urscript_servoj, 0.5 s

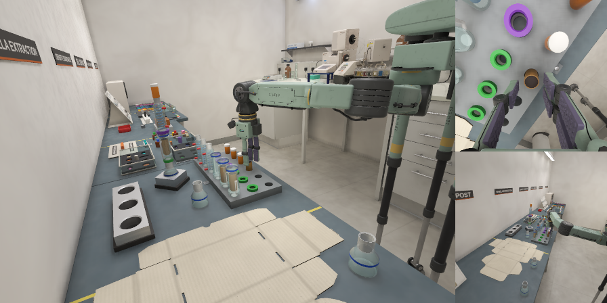R joints -38 100 89 90 80 91 -8, 776 -71 854, 0 0 -100, -70 -72 0, 40. Torso joints 608. Base. Camera 937 729 1200, -9 -93 -36, -99 13 -8
servoj([-0.6670, 1.7391, 1.5529, 1.5720, 1.4028, 1.5874, -0.1374])
rq_move(171)
set_torso([0.608])
set_base([0.000, 0.000, 0.0000])

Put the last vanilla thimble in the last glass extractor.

servoj([-0.6665, 1.7340, 1.5593, 1.5725, 1.4079, 1.5815, -0.1375])
rq_move(211)
